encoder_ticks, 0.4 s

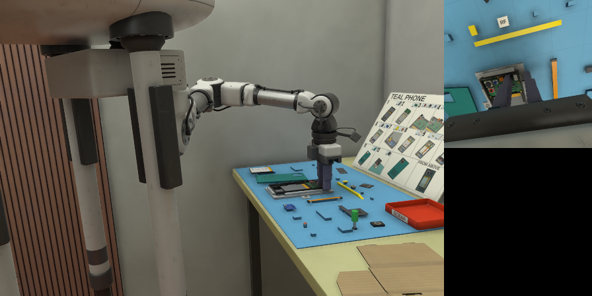R joints -33 101 94 115 -98 -83 -44, 649 -180 27, 2 1 -100, -60 -80 -2, 23. Torso joints 599. Base. Camera -228 -652 346, 69 69 -20, 70 -72 -6
1670,3198,3112,3357,936,1108,1545,23,599,0,0,2048

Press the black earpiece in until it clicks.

1667,3194,3111,3353,932,1108,1551,23,599,0,0,2048
